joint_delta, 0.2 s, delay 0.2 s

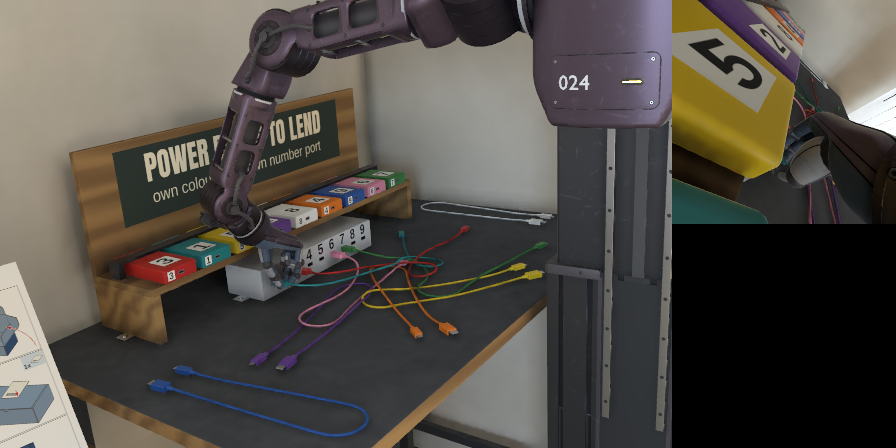R joints 47 86 -121 70 -68 60 -15, 57 -561 875, -4 1 -100, -98 21 5, 8, tips 10 30 104, 20 51 106, 5 50 106, -9 36 47, -18 35 42. Torso joints 810. Base. Camera 937 241 1322, -76 -58 -29, -59 81 -9

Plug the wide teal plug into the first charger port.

R497474500458507532494492t507536479i496478490m500481489r500500500l500500501 B500500500
